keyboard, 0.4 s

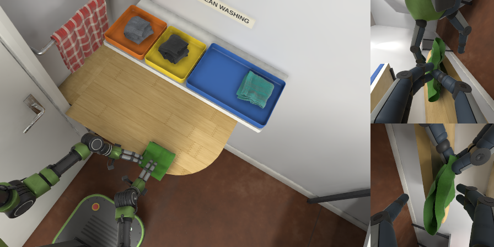R -24 1282 252, 47 37 80, 18 -93 32, 95, tips 0 -57 146, 12 55 147, -12 56 147. L -80 1244 288, 95 21 -22, -20 98 5, 0, tips 0 7 146, 12 -5 148, -12 -4 147. Base. Camera 1284, 11 93 36, 99 -11 0

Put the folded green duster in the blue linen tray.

L> r6 s2
